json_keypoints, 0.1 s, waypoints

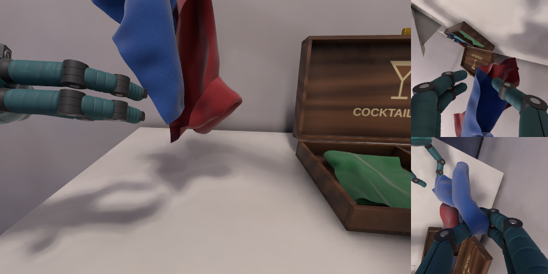R 507 87 379, 36 13 -93, 86 34 38, 0, tips 0 -2 145, 12 4 148, -12 2 146. L 405 119 161, 46 -86 -23, 76 52 -39, 39, tips 0 28 145, 12 -27 146, -12 -28 147. Base. Head 6 22. Camera 201 9 214, 92 9 -37, 10 -99 0
{"right": {"points": [464.2, 71.3, 489.7, 498.4, 83.4, 374.9, 515.6, 90.2, 382.4], "thumb": [0.0, -1.6, 144.7], "index": [11.5, 3.5, 148.2], "middle": [-11.5, 1.8, 146.4]}, "left": {"points": [349.5, 221.5, 188.9, 427.5, 134.0, 149.9, 382.9, 103.7, 172.8], "thumb": [0.0, 28.4, 145.4], "index": [11.5, -27.1, 146.3], "middle": [-11.5, -27.6, 147.2]}, "base": [0.0, 0.0, 0.000], "head": [0.101, 0.381]}

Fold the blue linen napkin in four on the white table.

{"right": {"points": [463.7, 71.9, 489.0, 498.1, 83.8, 374.2, 515.3, 90.7, 381.8], "thumb": [0.0, 21.2, 130.3], "index": [11.5, -18.5, 135.7], "middle": [-11.5, -16.2, 136.4]}, "left": {"points": [347.6, 220.8, 187.7, 427.1, 134.0, 150.3, 383.1, 103.3, 173.6], "thumb": [0.0, 28.2, 145.4], "index": [11.5, -27.2, 146.3], "middle": [-11.5, -28.0, 147.2]}, "base": [-0.6, 0.1, 0.000], "head": [0.095, 0.381]}
